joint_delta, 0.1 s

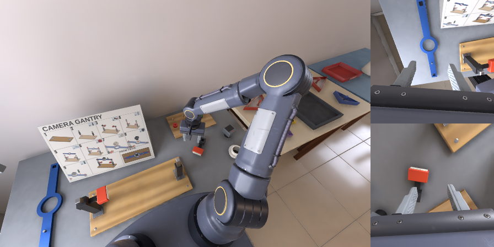R joints 26 33 29 115 -50 48 -109, 409 -230 110, 0 0 -100, 54 84 0, 58. L joints 13 16 -10 77 -16 80 -36, 439 441 322, 0 0 -100, -27 -96 0, 62. Torso joints 501. Base. Camera 42 -30 759, 57 -25 -78, -41 -91 0

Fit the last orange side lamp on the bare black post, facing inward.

R544525451467492463534500 B500500500
